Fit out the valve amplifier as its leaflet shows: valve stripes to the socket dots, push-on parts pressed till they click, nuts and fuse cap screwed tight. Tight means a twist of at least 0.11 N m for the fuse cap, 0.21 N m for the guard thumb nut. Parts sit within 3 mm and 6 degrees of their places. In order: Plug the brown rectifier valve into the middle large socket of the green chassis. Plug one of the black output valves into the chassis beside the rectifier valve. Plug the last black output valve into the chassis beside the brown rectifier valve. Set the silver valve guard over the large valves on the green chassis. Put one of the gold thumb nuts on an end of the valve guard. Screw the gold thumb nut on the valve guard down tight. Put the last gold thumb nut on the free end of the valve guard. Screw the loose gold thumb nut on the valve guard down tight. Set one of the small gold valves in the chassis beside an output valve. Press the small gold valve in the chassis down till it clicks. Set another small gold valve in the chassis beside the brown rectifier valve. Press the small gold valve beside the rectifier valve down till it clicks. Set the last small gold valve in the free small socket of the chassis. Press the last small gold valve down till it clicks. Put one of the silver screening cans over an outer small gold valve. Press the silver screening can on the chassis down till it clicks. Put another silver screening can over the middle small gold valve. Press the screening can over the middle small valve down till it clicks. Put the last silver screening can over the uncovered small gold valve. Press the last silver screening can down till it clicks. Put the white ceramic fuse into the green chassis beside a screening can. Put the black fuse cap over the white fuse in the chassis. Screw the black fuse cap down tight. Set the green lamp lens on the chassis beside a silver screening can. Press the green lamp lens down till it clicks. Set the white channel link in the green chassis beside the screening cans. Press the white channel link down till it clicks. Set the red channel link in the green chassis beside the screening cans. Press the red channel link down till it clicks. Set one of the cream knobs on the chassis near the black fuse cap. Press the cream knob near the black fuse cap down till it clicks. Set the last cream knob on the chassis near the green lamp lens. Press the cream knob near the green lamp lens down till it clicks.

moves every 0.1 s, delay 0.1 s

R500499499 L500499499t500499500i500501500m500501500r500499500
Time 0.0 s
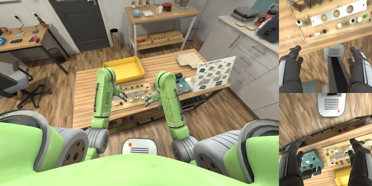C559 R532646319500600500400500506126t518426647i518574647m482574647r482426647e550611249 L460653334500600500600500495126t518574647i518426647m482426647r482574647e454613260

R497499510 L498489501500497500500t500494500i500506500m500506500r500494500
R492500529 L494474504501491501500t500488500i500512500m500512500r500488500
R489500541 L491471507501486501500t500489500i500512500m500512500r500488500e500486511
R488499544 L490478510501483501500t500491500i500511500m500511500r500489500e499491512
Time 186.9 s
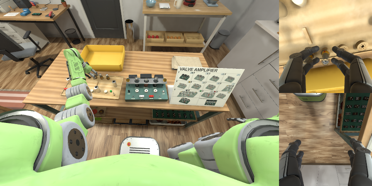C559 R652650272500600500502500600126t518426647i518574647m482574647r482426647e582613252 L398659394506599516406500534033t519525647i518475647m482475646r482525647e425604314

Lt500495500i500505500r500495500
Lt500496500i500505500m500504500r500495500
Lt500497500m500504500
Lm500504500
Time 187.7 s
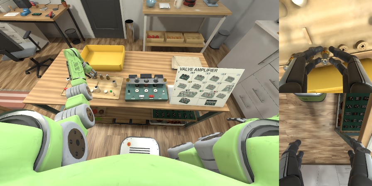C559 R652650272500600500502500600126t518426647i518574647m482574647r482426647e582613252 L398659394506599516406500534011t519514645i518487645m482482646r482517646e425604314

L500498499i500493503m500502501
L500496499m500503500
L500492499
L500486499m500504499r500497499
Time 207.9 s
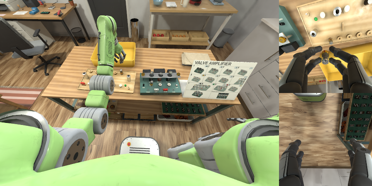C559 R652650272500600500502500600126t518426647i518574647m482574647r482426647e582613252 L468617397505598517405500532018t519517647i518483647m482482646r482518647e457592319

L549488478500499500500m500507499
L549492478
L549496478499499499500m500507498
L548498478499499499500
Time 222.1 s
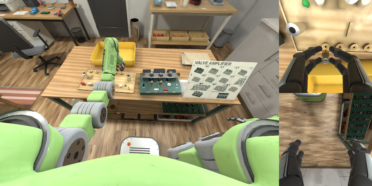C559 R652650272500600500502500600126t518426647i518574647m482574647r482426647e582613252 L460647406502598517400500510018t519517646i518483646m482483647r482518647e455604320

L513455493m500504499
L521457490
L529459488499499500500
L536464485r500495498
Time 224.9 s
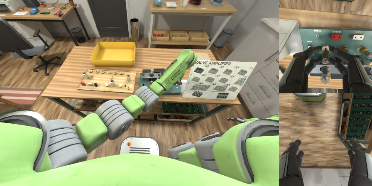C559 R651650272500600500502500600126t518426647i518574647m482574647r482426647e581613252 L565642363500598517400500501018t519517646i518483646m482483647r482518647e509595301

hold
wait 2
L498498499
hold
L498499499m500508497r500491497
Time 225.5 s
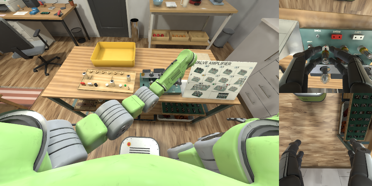C559 R651650272500600500502500600126t518426647i518574647m482574647r482426647e581613252 L565642363501598517400500501018t519517646i518483646m482483647r482517647e508596301

hold
hold
L499502499501499500500
L499506498
L499507498
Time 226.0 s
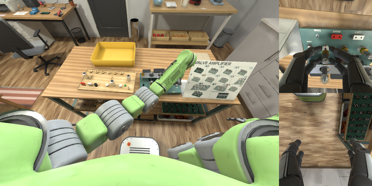C559 R651650272500600500502500600126t518426647i518574647m482574647r482426647e581613252 L565643363500598518400500500018t519517646i518483646m482483647r482517647e508596301

L499505499501500500500
L499505499r500491496
L499505498
L499504499m500509497
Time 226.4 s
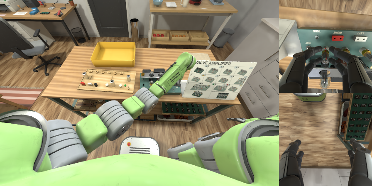C559 R651650272500600500502500600126t518426647i518574647m482574647r482426647e581613252 L565646363500598519400500500018t519517646i518483646m482483647r482517647e508597300

L498503499m500509497r500491497
L498502499
hold
hold
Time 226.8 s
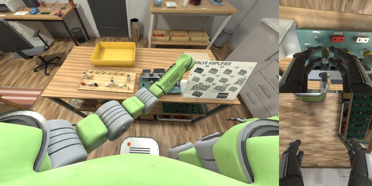C559 R651650272500600500502500600126t518426647i518574647m482574647r482426647e581613252 L565648363500598519400500500018t519517646i518483646m482483647r482517646e508598300

hold
Lt500506500i500494500m500503497r500497498
Lm500502497r500499498
Lm500501497r500500498
Lm500500498r500500498
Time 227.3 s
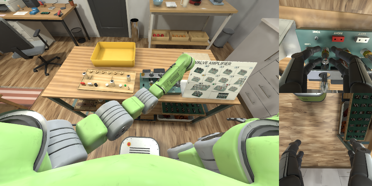C559 R651650272500600500502500600126t518426647i518574647m482574647r482426647e581613252 L565648363500598519400500500027t519522647i518479646m482482645r482518646e508598300

Lm500499499r500501499
Lm500498500r500501500
Lm500498501r500502501
L499498499m500497502r500503502
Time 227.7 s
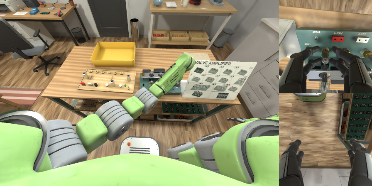C559 R651650272500600500502500600126t518426647i518574647m482574647r482426647e581613252 L565648363500598519400500500030t519523646i518477646m482481644r482519645e508598300

L499496499m500497502r500503502
L499495498
L499491498
L498485498499500500500r500501500
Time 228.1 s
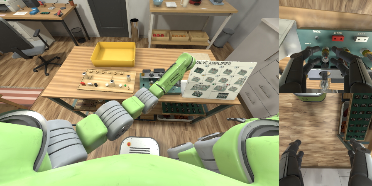C559 R651650272500600500502500600126t518426647i518574647m482574647r482426647e581613252 L565646363500598519400500500030t519523646i518477646m482478646r482522647e508598300

L498484499498500500500
hold
hold
hold
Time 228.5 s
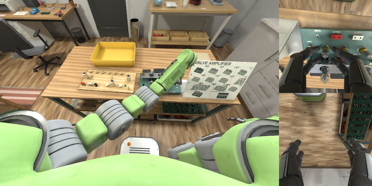C559 R651650272500600500502500600126t518426647i518574647m482574647r482426647e581613252 L565642363500599517400500500030t519523646i518477646m482478646r482523647e509595301

hold
Lt500495500i500505500m500505500r500494500
L499499499500501501500t500489500i500511500m500510500r500489500
L499502499t500496500i500503500m500503500r500497500
L499504499t500491497i500514495m500513496r500486495
L499508499t500498500i500502500m500501500r500497500
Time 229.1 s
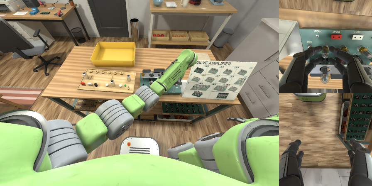C559 R651650272500600500502500600126t518426647i518574647m482574647r482426647e581613252 L565642363499599517400499501015t519515647i518484647m482484646r482516647e509595301

L499511499t500496501i500503501m500503501r500496501
L498514500t500500501i500498502m500499502r500502502
L498519499500500500500t500497499i500505498m500506498r500494498
L498516499t500498498
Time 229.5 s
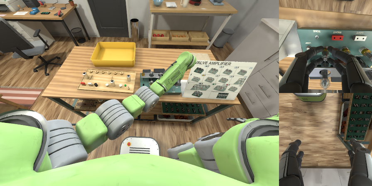C559 R652650273500600500502500600126t518426647i518574647m482574647r482426647e581613253 L566645364500598518400499501009t519512647i518487646m482487646r482513646e509595302

hold
hold
hold
hold
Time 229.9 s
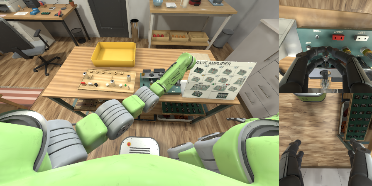C559 R652650273500600500502500600126t518426647i518574647m482574647r482426647e582613254 L566646365500598520400500501002t519510645i518492644m482488645r482515645e509596302

L497513499
hold
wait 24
L497500498
L497487497t500503501i500497501m500501500r500495500
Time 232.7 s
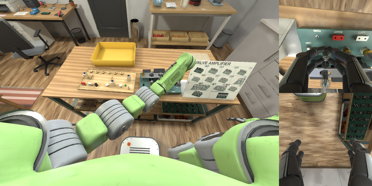C559 R652650273500600500502500600126t518426647i518574647m482574647r482426647e582613254 L566646365500598519400499501002t519510645i518492644m482488645r482515645e510596302

L498479498t500512502i500487502m500493501r500506501
L496474498t500519502i500479503m500483501r500516501
L483474499500499500500t500518501i500479502m500481502r500519501
L468475502
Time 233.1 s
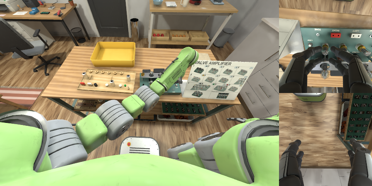C559 R651650272500600500502500600126t518426647i518574647m482574647r482426647e581613252 L564638363500598518400499501029t519524647i518479646m482478646r482521646e509594301

L455480506499498500500r500507500
L448485508499498500500
L446490508499498501500
L445492508500497501500
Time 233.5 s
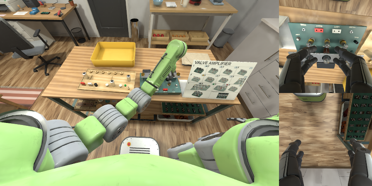C559 R651650272500600500502500600126t518426647i518574647m482574647r482426647e581613252 L545630366500598518400500499047t519531647i518469647m482469647r482531646e501601303

L444493507500497501500
L444493507499498501500
L444494507499498501500
L443496508499497501500
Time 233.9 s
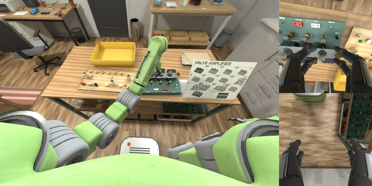C559 R652650272500600500502500600126t518426647i518574647m482574647r482426647e581613252 L522627370500598518400500495047t519531647i518469647m482469647r482531646e488604303

L444497508500497501500
L444497508500498501500
L444497508500498501500
L444498508499497501500
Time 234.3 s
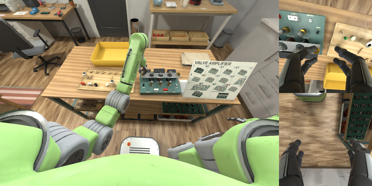C559 R652650272500600500502500600126t518426647i518574647m482574647r482426647e582613252 L498625374499598518400500492047t519531647i518469647m482469647r482531646e475603302

L445499508
L445499507500498501500
L445499507500497501500
L445499507500497500500
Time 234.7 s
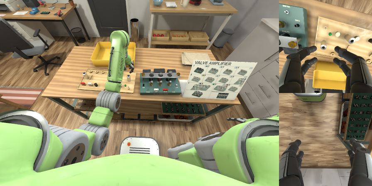C559 R652650272500600500502500600126t518426647i518574647m482574647r482426647e582613252 L475625378498599517401500489047t519531647i518469647m482469647r482531646e464602302

L445500508500498500500
L445501508500498501500
L445501507501497501500
L445502507
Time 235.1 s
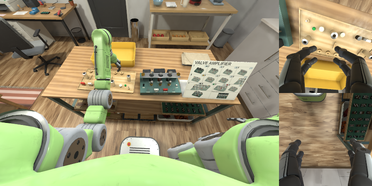C559 R652650272500600500502500600126t518426647i518574647m482574647r482426647e582613252 L452625382497599516401499485047t519531647i518469647m482469647r482531646e454602305

L445503507500498500500
L446504507500497500500
L445506507
L446507507501498501500
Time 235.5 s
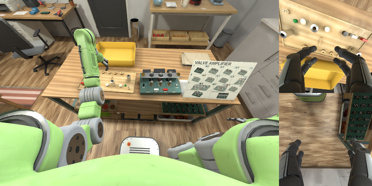C559 R652650272500600500502500600126t518426647i518574647m482574647r482426647e582613252 L428627386497599516402500482047t519531647i518469647m482469647r482531646e443602309

L446508507501498501500
L447510507501497500500
L448512507501497500500
L448514507501498501500
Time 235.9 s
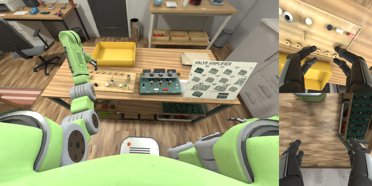C559 R652650272500600500502500600126t518426647i518574647m482574647r482426647e582613252 L405631390497599516402500478047t519531647i518469647m482469647r482531646e432601313

L452518506501498501500
L457522506
L467526505501498501500
L478528503
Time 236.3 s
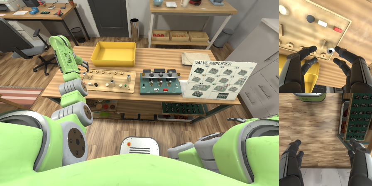C559 R652650272500600500502500600126t518426647i518574647m482574647r482426647e582613252 L385640394496599516403500476047t519531647i518469647m482469647r482531646e421596316

L490519501
hold
hold
L501499499
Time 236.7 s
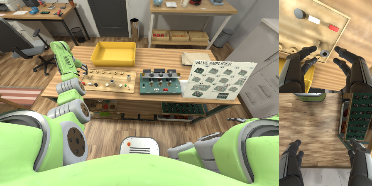C559 R652650272500600500502500600126t518426647i518574647m482574647r482426647e582613252 L381647394495599516403499475047t519531647i518469647m482469647r482531646e418596316

hold
hold
L501500499
L502500499
hold
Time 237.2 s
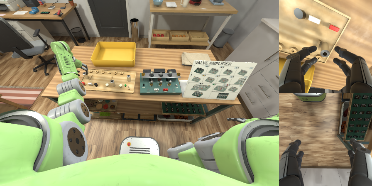C559 R652650272500600500502500600126t518426647i518574647m482574647r482426647e582613252 L381647394495598517403499475047t519531647i518469647m482469647r482531646e419596316

hold
hold
L500508498
L500516498500500499500
L500518498
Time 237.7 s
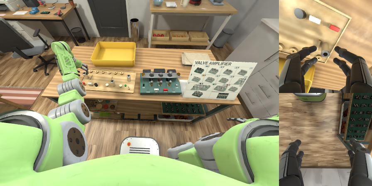C559 R652650272500600500502500600126t518426647i518574647m482574647r482426647e582613252 L381648394495598517403499475047t519531647i518469647m482469647r482531646e419597316

L500516499501500500500
L500511499
L500507498
hold
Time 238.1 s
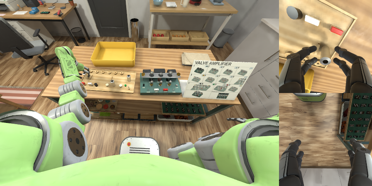C559 R652650272500600500502500600126t518426647i518574647m482574647r482426647e582613252 L381655394496598517403500475047t519531647i518469647m482469647r482531646e419599315

hold
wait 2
Lt500497500i500503500m500503500r500497500
Lt500495500i500505500m500506500r500495500
Lt500495500i500505500
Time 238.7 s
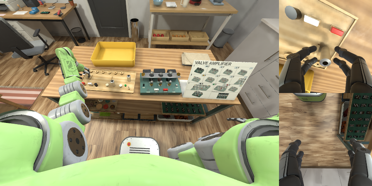C559 R652650272500600500502500600126t518426647i518574647m482574647r482426647e582613252 L381656394496598517403500475046t519531647i518469647m482469647r482531646e419600315

Lt500495500i500505500m500506500r500495500
Lt500495500i500505500m500505500r500495500
Lt500497499i500504499m500505499r500496499
Lt500489497i500516495m500516495r500485496
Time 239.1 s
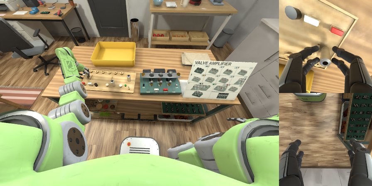C559 R652650272500600500502500600126t518426647i518574647m482574647r482426647e582613252 L381656394496598517403500475034t519524647i518475647m482476647r482525646e419600315

Lt500483493i500525490m500526489r500475490
Lt500485495r500476491
Lt500507503i500490504m500499501r500499501
Lm500498501
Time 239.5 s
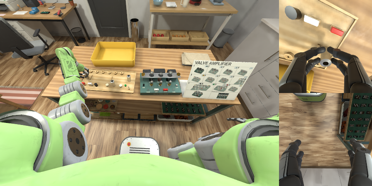C559 R652650272500600500502500600126t518426647i518574647m482574647r482426647e582613252 L381656394496598517403500475000t519509641i518496639m482479646r482522646e419600315

L500494499
L500488499
L500479499
L500474499r500497499
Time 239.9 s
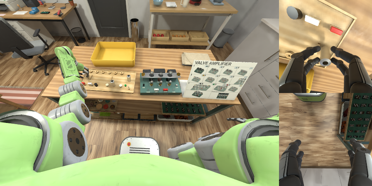C559 R652650272500600500502500600126t518426647i518574647m482574647r482426647e582613252 L381654394496598517403500475027t519521647i518479647m482476647r482523647e419599315

L500481499m500502500
L500492499
Lm500503499
hold
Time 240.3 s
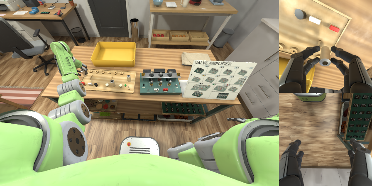C559 R652650272500600500502500600126t518426647i518574647m482574647r482426647e582613252 L381647394495598517403500475028t519522647i518478647m482476647r482523647e418597315

Lr500497499
Lm500503499
Lm500504499
L503493498
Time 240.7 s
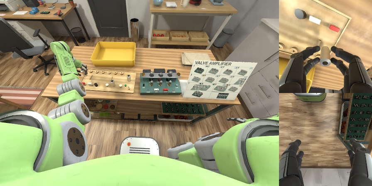C559 R652650272500600500502500600126t518426647i518574647m482574647r482426647e582613252 L381647394496598517403500475028t519522647i518478647m482476647r482523647e419597315

L510477497
L520465495
L532464493500501500500m500505499
L542470491r500496499
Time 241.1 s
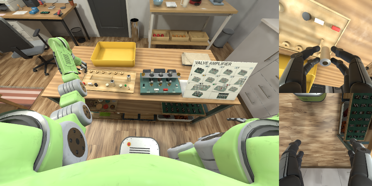C559 R652650272500600500502500600126t518426647i518574647m482574647r482426647e582613252 L385638393495598518403500475028t519522647i518478647m482477647r482523647e421597315

L548476490
L551481490499501499500
L552484489m500505499
L553487489499501499500
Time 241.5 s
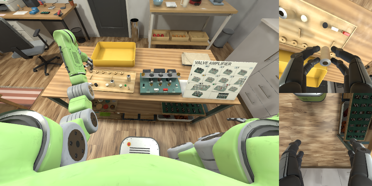C559 R652650272500600500502500600126t518426647i518574647m482574647r482426647e582613252 L405628389495598518403500476028t519522647i518478647m482477647r482523647e430600312

L553489489
L554492489499501500500r500495499
L554494489
L554495489499502499500m500506498
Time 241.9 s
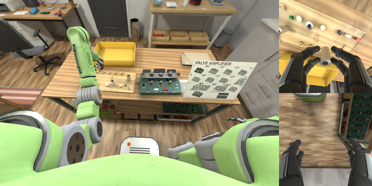C559 R652650272500600500502500600126t518426647i518574647m482574647r482426647e582613252 L428623384495598518403500477028t519522647i518478647m482477647r482523647e442601308

L554496488
L553498488
L554499488499501500500r500494499
L553500489
